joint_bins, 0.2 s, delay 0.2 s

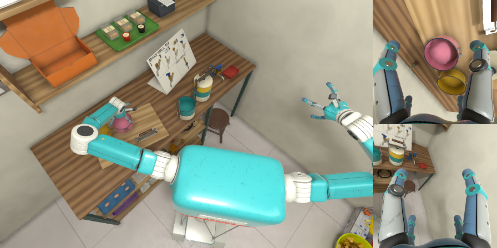R joints 40 95 21 130 -84 83 -39, 368 -334 577, 84 21 -50, 17 -98 -12, 126, tips 0 -73 123, 72 0 123, 0 72 123, -72 0 123. L joints 26 108 -52 105 -100 49 -95, 372 631 185, 28 25 -93, -37 -86 -34, 126, tips 0 83 117, 82 0 117, 0 -82 117, -83 0 118. Torso joints 534. Base. Camera -210 153 1252, 48 6 -87, 16 -99 3

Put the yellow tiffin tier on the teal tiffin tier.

128 128 128 128 128 128 128 255 128 128 128 128 128 128 128 128 128 128 128 128 123 118 123 87 166 137 93 254 128 128 128 128 128 128 128 128 128 128 128 128 128 128 128 128
